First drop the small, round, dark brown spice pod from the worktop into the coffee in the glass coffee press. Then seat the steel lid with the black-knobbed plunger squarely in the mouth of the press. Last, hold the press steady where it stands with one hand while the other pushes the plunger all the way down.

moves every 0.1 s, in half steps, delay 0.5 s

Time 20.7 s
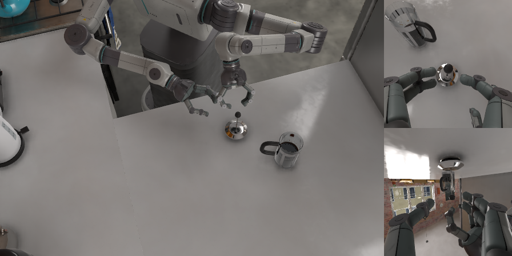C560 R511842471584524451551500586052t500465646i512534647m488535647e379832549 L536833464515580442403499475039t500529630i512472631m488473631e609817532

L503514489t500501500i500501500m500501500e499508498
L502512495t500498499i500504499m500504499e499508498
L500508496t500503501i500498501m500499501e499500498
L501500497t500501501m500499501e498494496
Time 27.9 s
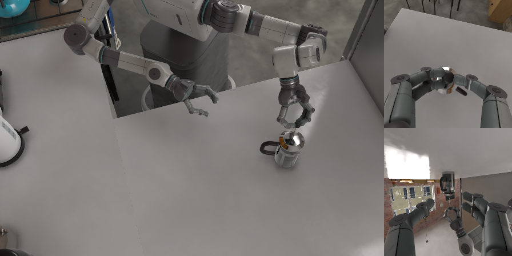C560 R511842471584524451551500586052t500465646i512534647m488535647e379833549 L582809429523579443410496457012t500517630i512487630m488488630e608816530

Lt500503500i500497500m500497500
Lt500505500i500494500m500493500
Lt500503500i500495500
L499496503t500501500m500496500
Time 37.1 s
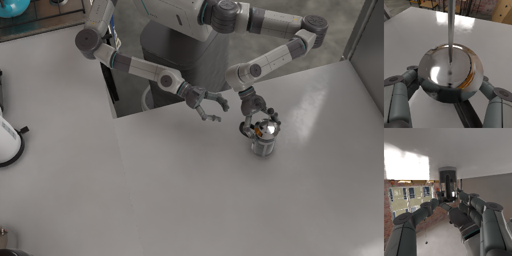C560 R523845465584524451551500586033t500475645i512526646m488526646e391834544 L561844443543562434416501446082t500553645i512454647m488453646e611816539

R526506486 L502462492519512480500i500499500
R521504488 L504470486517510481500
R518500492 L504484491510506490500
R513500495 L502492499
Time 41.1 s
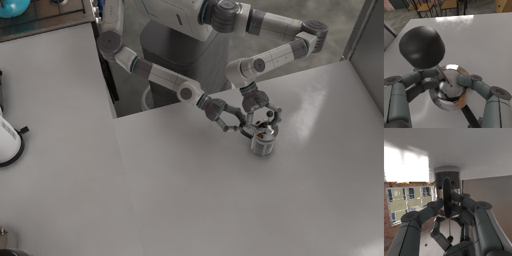C560 R540851455584524451551500586009t500485645i512512647m488511646e413833540 L562832440545565439412520456030t500523629i512477630m488476630e609814531

Lt500497500i500504499m500503500
hold
L502508504t500497500m500505500
L498490508t500495498i500504498m500507499
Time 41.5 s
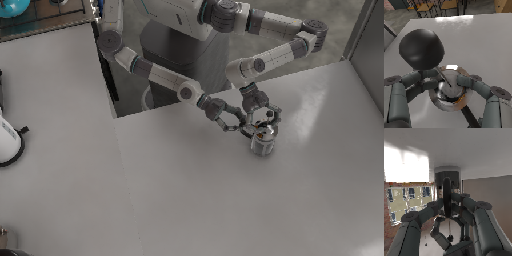C560 R540851455584524451551500586009t500485645i512512646m488511646e413833540 L562832440545565439412520457030t500523628i512477630m488476629e609813532

L493468516t500494498i500504498m500508499
L482442526t500495498i500505498m500507498
L474428535t500496499i500504499m500505499
L470426537t500504504i500499503m500499503
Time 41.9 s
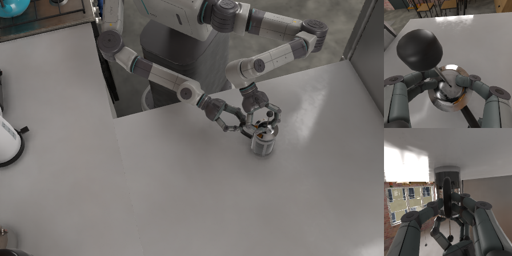C560 R540851455584524451551500586009t500485645i512512646m488511646e414833540 L562833439545565439412520457026t500521627i512480630m488475629e609813531

L482452521t500501504i500501503m500502503
L494478510t500499503i500502502m500502502
Lt500496501i500504501m500504501
L499496503t500495500i500505500m500505500
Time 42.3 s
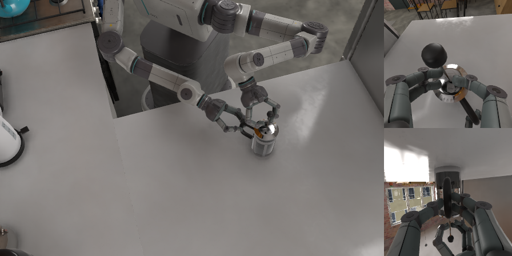C560 R540851454584524451551500586009t500485645i512512646m488511646e413833540 L560825443545566440412521457014t500515625i512485628m488483628e608813530

L499498503t500496500i500505500m500505500
L499502503t500497500i500505500m500505500
L501506502t500497500i500505500m500505500
L500506500t500497500i500505500m500505500
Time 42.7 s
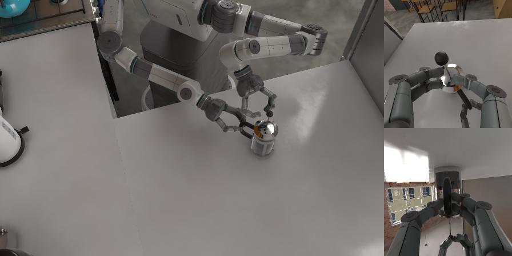C560 R540851454584524451551500586009t500485645i512512646m488511646e413833540 L557818446545566439412521457013t500515629i512486630m488485630e607812526

L500506500t500496500m500505500
L501506502t500496500m500504500
L501504502t500498499i500502499m500502499
Lt500495496i500505497m500505497
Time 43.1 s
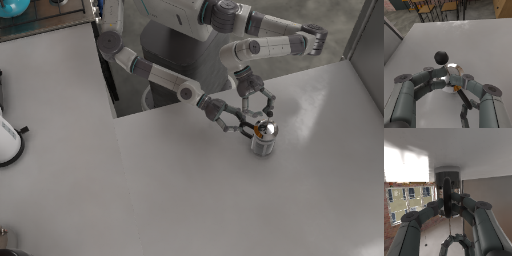C560 R540851455584524451551500586009t500485645i512512646m488511646e413833540 L557818446545565439412521457003t500511629i512492630m488490631e607812526

L499498503t500492494i500508495m500507495
Lt500494496i500506497m500506497
Lt500499500i500502500m500501500
L497488506t500501501i500499501m500499501
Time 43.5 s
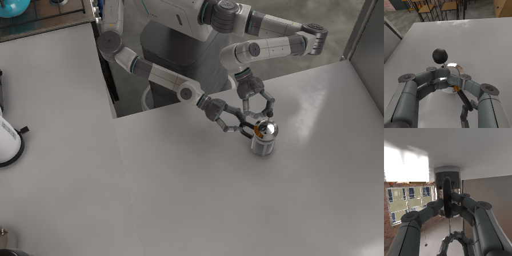C560 R540851455584524451551500586009t500485645i512512646m488511646e413833540 L557820446545565439412521457000t500506629i512495630m488495631e607812527

L493466513
L490450515
L492446511i500501500m500501500
L497448506e492486482
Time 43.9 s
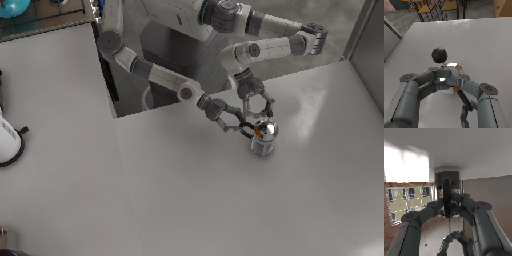C560 R540851455584524451551500586009t500485645i512512646m488511646e413833540 L557821446545565439412521457000t500504627i512498629m488498629e607812527

L497448504e494470489
L504444495e493460492
L511438483e492464489
L522454470e494478494
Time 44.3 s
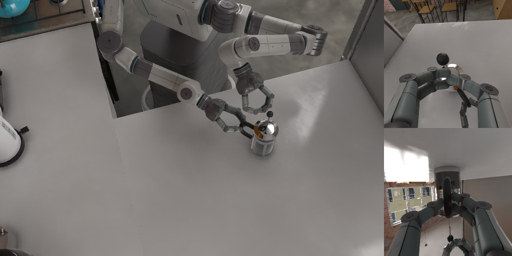C560 R540851455584524451551500586009t500485645i512512646m488511646e413833540 L556813447545566440412521457000t500506629i512497630m488496630e606811524

L530480463e500488504
L524508473e505494513
L513522486497502499500e508498518
L504526498
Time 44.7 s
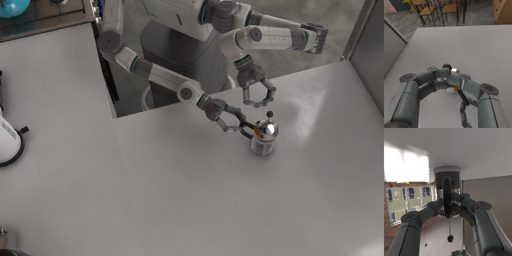C560 R540851455584524451551500586009t500485645i512512647m488511646e413833540 L557804446545566440412521457000t500506629i512497630m488497630e605806522

R497496504 L499522503
L497522504
L499522503
L500524504
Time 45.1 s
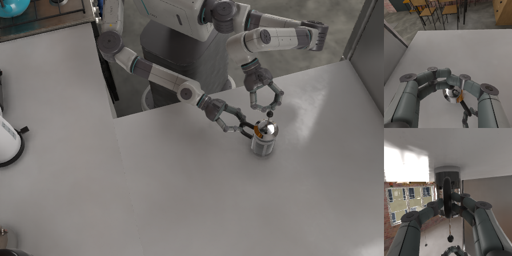C560 R540851454584524451551500586009t500485645i512512646m488511646e413833540 L562802440545566440412521457000t500506629i512497630m488497630e605802523

L500524504
L499522503
L499522503
L499522503
